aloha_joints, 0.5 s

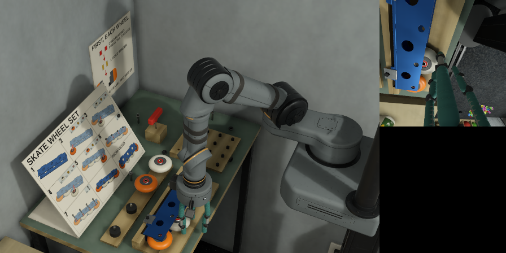R joints -3 -50 49 131 -14 1 96, 382 224 37, 0 -1 -100, -49 -87 1, 56. Torso joints 895. Base. Camera -27 1135 1304, 32 -68 -66, -90 -43 1
[-0.049, -0.879, 0.854, 2.279, -0.244, 0.022, 1.675, 0.44, 0.895, 0.000, 0.000, 0.000]

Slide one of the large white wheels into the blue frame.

[-0.114, -0.761, 0.844, 2.284, -0.306, 0.023, 1.683, 0.44, 0.892, 0.000, 0.000, 0.000]
